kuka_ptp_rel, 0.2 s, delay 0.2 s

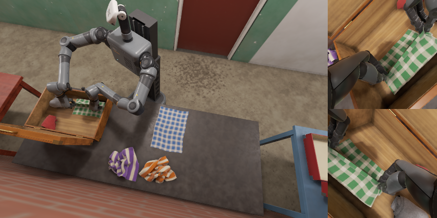R joints 55 60 -61 97 79 -67 9, 583 -200 839, -33 -17 -93, 72 59 -36, 0, tips 17 39 123, 24 51 125, 6 50 125, -13 47 121. L joints 69 38 -82 113 56 -82 112, 476 -38 838, -33 -18 -93, -89 -28 37, 0, tips 14 -40 124, 24 -52 125, 6 -51 125, -13 -48 121. Torso joints 618. Base. Camera 565 682 1999, -32 -22 -92, -62 79 3

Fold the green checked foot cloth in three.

R: PTP_REL {A1 1.31, A2 -3.07, A3 -0.92, A4 -4.30, A5 0.48, A6 -1.64, A7 -1.31}
L: PTP_REL {A1 -0.88, A2 0.25, A3 0.75, A4 -2.26, A5 2.04, A6 1.94, A7 -2.70}
